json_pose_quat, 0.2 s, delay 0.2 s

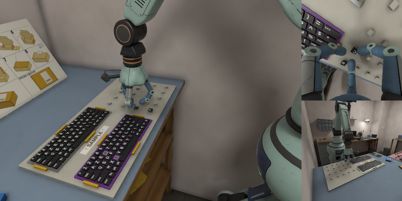R 459 -60 34, 0 1 -100, 7 -100 -1, 27, tips 0 -21 133, 19 11 133, -18 10 133. Base. Camera 180 513 435, 31 -80 -52, -94 -35 -2
{"arm": {"position": [0.459, -0.060, 0.034], "rotation": [0.005, -0.999, -0.037, -0.002], "gripper": 0.027, "thumb": [0.000, -0.021, 0.133], "index": [0.019, 0.011, 0.133], "middle": [-0.018, 0.010, 0.133]}, "base": [0.000, 0.000, 0.000]}

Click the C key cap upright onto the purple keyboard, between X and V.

{"arm": {"position": [0.459, -0.071, 0.016], "rotation": [0.001, -1.000, -0.006, -0.004]}}
